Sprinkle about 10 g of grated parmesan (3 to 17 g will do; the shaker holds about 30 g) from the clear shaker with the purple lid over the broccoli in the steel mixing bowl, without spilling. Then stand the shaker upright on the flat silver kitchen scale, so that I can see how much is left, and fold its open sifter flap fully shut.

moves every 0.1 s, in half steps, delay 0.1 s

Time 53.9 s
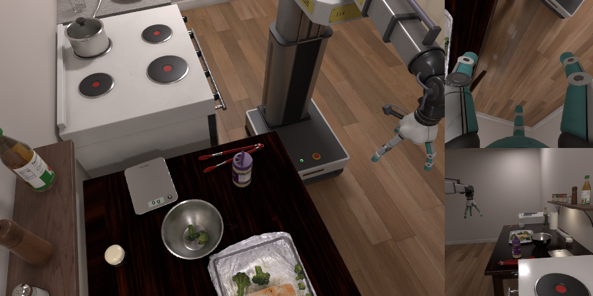C555 R626695381500600500596500528142t500418647i571541647m429541647e624633406

hold
R488500501498510504500
R472500502495526506500
R447498503489548513500
R427496504483568516500
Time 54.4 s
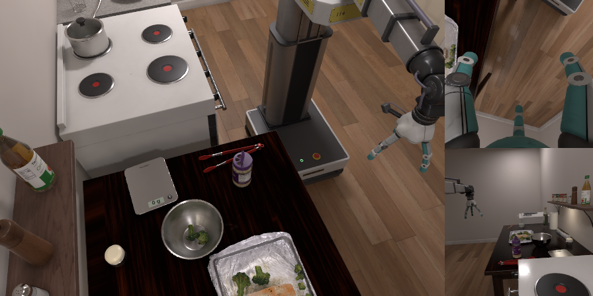C555 R623695381498600498598503517142t500418647i571541647m429541647e623633407

R414494507478580518500
R411490510474584516500
R410488512471584515500
R410484512468582516500
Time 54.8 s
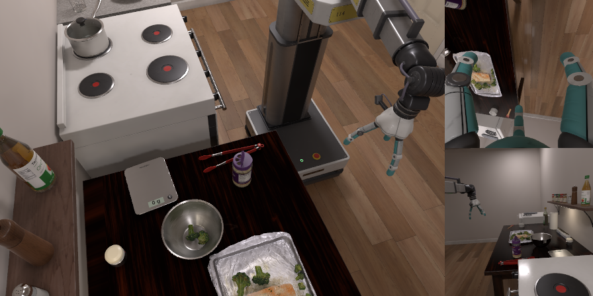C555 R605693382482598488592512463142t500418647i571541647m429541647e616633414

R413482515464582514500
R414478516461580512500
R415476519457578510500
R415472519455576509500
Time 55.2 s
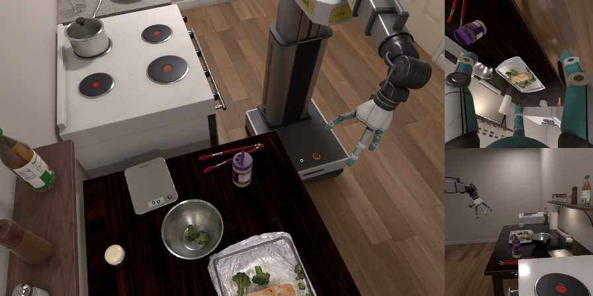C555 R587689385465591479557503418142t500418647i571541647m429541647e610633422

R416470522452576508500
R420468523448574506500
R422466527445570504500
R423462530443568503500
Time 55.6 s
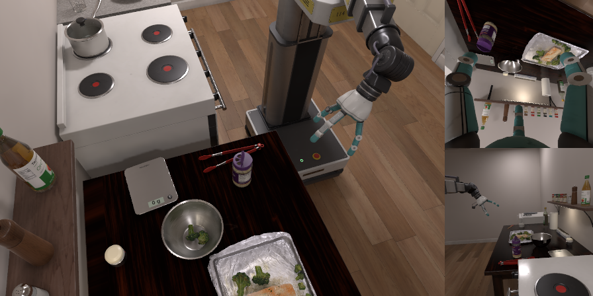C555 R570683389449581472510474404142t500418647i571541647m429541647e604633430

R425460530438564503500
R427456531437562503500
R431454531433560501500
R434452535429556499500
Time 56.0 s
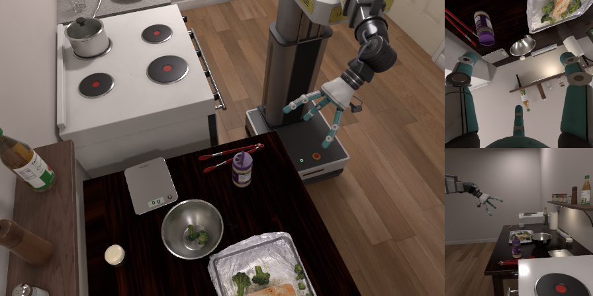C555 R555675395434568467472437428142t500418647i571541647m429541647e599633439

R438452537428552498500
R441448538426548497500
R446448538422544496500
R449446540420540495500
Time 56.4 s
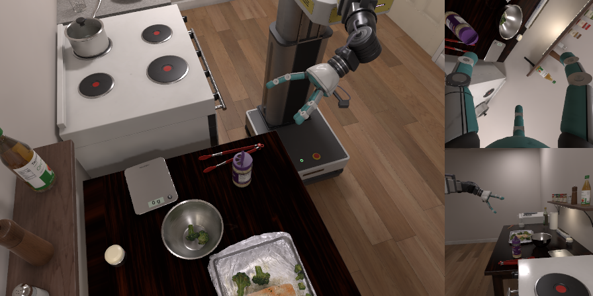C555 R542665401423551462453414480142t500418647i571541647m429541647e594633449

R458452537429534495500
R469462527444524495500
R484476514465514499500
R493488505
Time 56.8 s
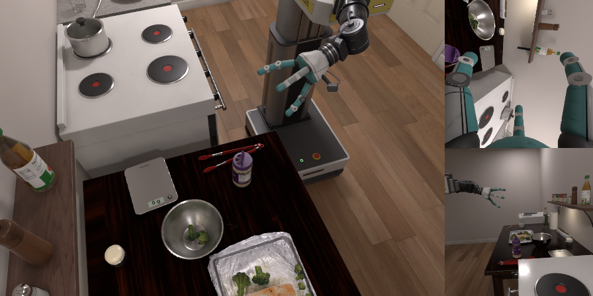C555 R534656408417537459450418528142t500418647i571541647m429541647e591633458

R499496502
hold
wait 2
R501504498
R500512500e500512500
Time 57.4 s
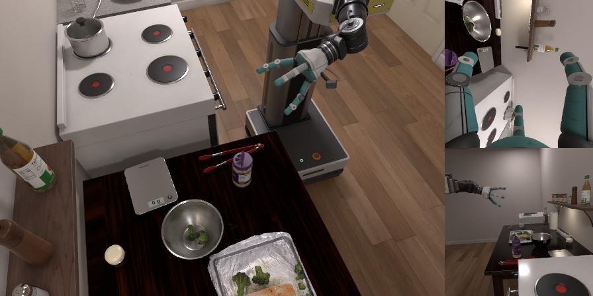C555 R534655408416536459450419531142t500418647i571541647m429541647e591633459

R500522500e500520500
R500530500e499528502
R500536500e500536500
R500544500e500542500
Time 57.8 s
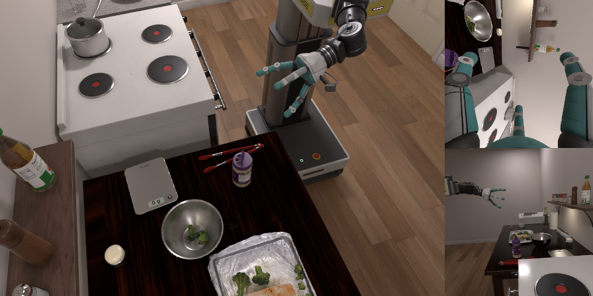C555 R534659408416536459450419531142t500418647i571541647m429541647e591637459

R500550500e500546500
R500558500e498548499
R500562500e496548498
R500560500e498548499
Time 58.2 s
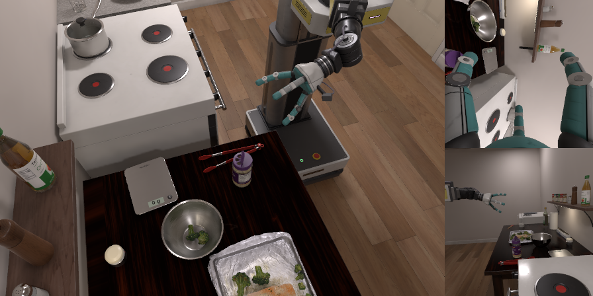C555 R534668408416536459450419531142t500418647i571541647m429541647e591646459

R500556500e498548499
R500554500e500548500
R500556500e500548500
R500554500e500548500
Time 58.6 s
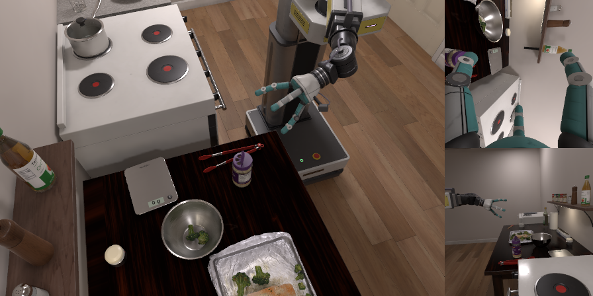C555 R534679408417537459449420531142t500418647i571541647m429541647e590656458

R500554500e500548500
R500554500e500548500
R500554500e500548500
R500556500e500548500
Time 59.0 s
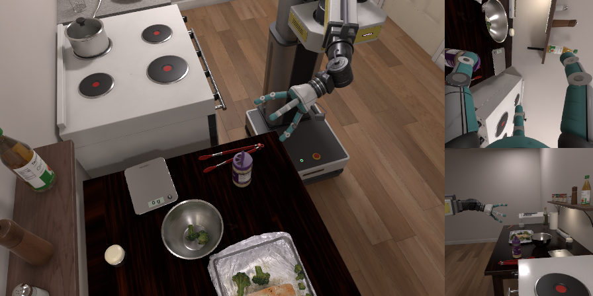C555 R534689408417537459449420531142t500418647i571541647m429541647e590666458

R500556500e500548500
R500552500e500548500
R500552500e500548500
R500552500e500548500
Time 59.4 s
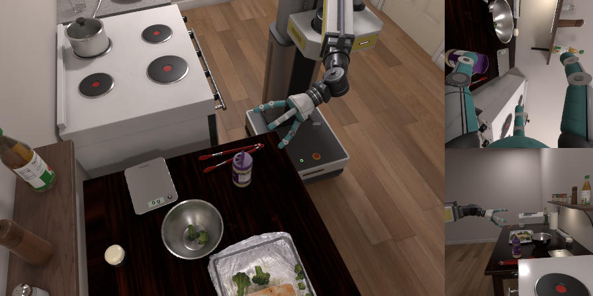C555 R533699408417537459449420531142t500418647i571541647m429541647e590676458

R500554500e500548500
R500554500e500548500
R500556500e500548500
R500554500e500548500
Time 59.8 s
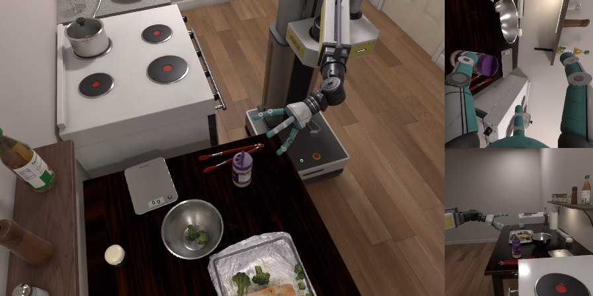C555 R534709408417537459449420531142t500418647i571541647m429541647e590686458

R500554500e500548500
R500554500e500548500
R500554500e500548500
R500554500e500548500
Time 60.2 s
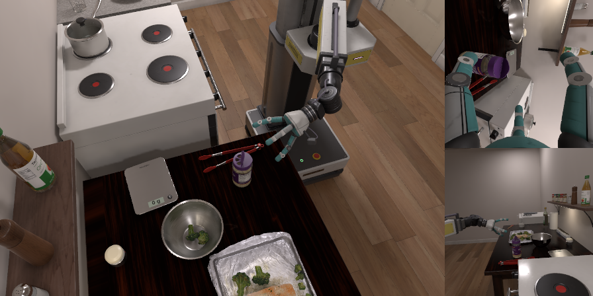C555 R534719408417537459449420531142t500418647i571541647m429541647e590696458

R500554500e500548500
R500554500e500548500
R500552500e500548500
R500550500e500548500
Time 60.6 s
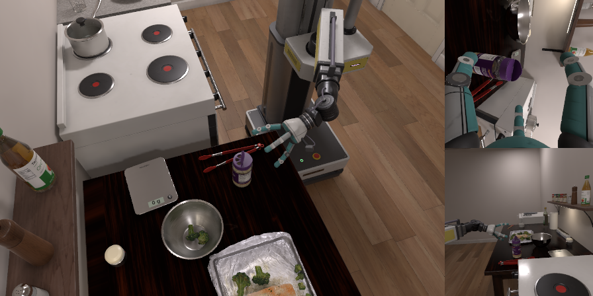C555 R533729408417537459449420531142t500418647i571541647m429541647e590706458

R500542500e502548501
R500534500e502540501
R500524500e502526501
R500514500e500512500
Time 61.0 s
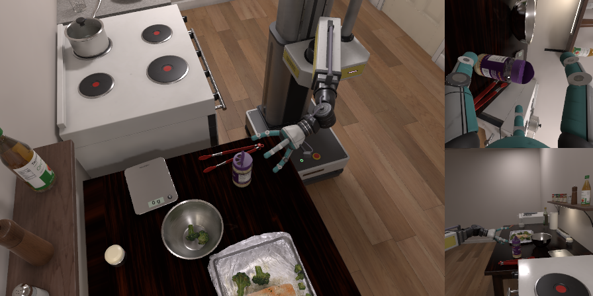C555 R533737408416536459450419531142t500418647i571541647m429541647e591715459

hold
hold
hold
R500506500
R500520500e500518500
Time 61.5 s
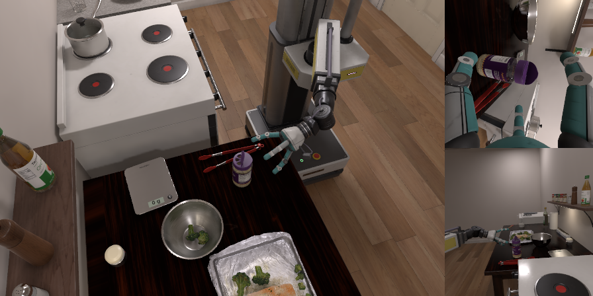C555 R533739408416536459450419531142t500418647i571541647m429541647e591717459

R500538500e500536500
R500552500e500546500
R500558500e498550499
R500554500e500548500
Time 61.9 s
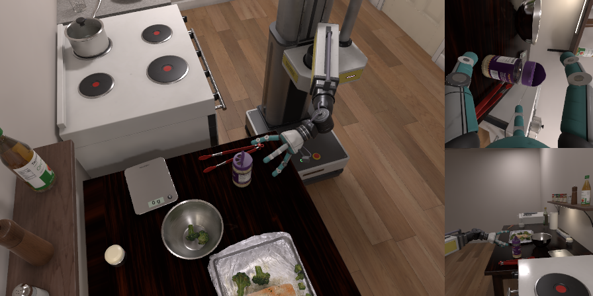C555 R533745408416536459450419531142t500418647i571541647m429541647e591723459

R500544500e502548501
R500528500e502532501
hold
hold
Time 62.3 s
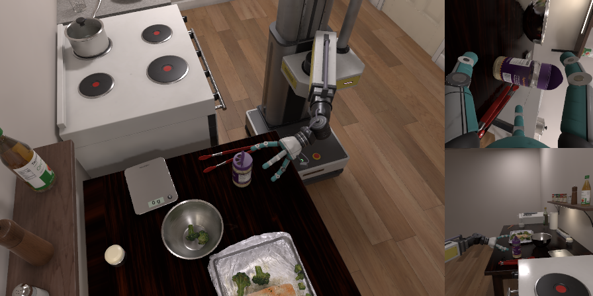C555 R533754408416535459450419531142t500418647i571541647m429541647e591732459

hold
R487502505
R471502506501500498500
R453502497
